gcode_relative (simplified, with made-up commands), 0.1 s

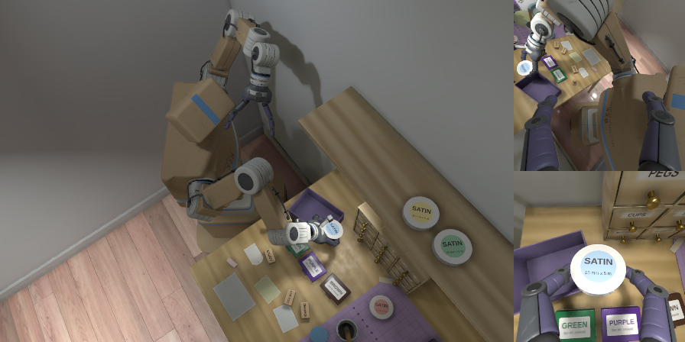R 483 -327 118, 46 27 -84, 50 -87 -1, 65, tips 0 -44 146, 0 38 146. L 237 -86 464, -30 -64 -71, -94 6 34, 126, tips 0 75 146, 0 -74 147. Camera 446 -732 1518, -16 42 -89, 99 3 -16

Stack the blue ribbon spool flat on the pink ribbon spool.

T1 G91 G1 X10.0 Y-16.8 Z-1.3 A0.0 B0.0 C-4.4 S50.5
T2 G91 G1 X-0.5 Y0.0 Z0.1
